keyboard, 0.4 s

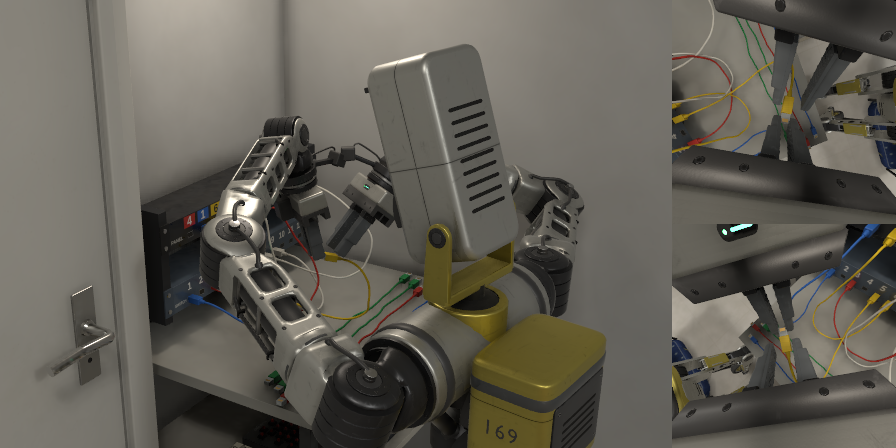R 7 623 1487, -59 76 -26, -40 0 92, 24. L -32 626 1473, 22 97 10, 40 0 -92, 10. Base. Camera 832, 0 37 93, 100 0 0

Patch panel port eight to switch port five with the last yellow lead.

R> a1 f9 w1 k5 j13 L> x10
